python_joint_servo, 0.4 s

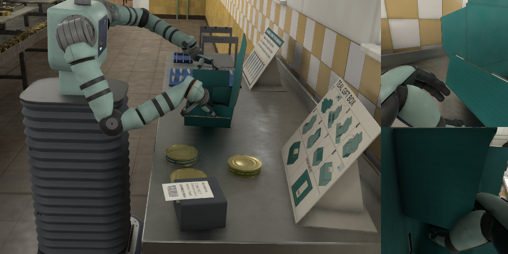R joints 22 16 -7 102 72 -81 -67, 528 -134 36, 70 4 -71, -6 100 0, 0, tips 20 35 104, 18 45 105, 3 41 103. L joints 49 75 -63 101 141 -20 -3, 501 204 100, -7 -74 -67, -97 21 -13, 40, tips 13 -13 105, 17 -65 105, 4 -66 105. Torso joints 298. Base. Camera 381 -1629 610, 3 92 -39, 100 -2 3
right.servo_j([0.385, 0.278, -0.116, 1.782, 1.255, -1.417, -1.171])
right.gripper.move(0.000)
right.move_thumb(0.020, 0.035, 0.104)
right.move_index(0.018, 0.045, 0.105)
right.move_middle(0.003, 0.041, 0.103)
left.servo_j([0.848, 1.303, -1.097, 1.759, 2.459, -0.346, -0.051])
left.gripper.move(0.040)
left.move_thumb(0.013, -0.013, 0.105)
left.move_index(0.017, -0.065, 0.105)
left.move_middle(0.004, -0.066, 0.105)
torso.move(0.298)
base.move(0.000, 0.000, 0.000)

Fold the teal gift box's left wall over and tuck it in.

right.servo_j([0.357, 0.261, -0.109, 1.784, 1.231, -1.363, -1.233])
right.move_thumb(0.014, 0.047, 0.099)
right.move_index(0.017, 0.034, 0.101)
right.move_middle(0.004, 0.039, 0.102)
left.servo_j([0.662, 1.113, -0.966, 1.654, 2.416, -0.342, -0.120])
left.move_index(0.017, -0.066, 0.105)
torso.move(0.297)
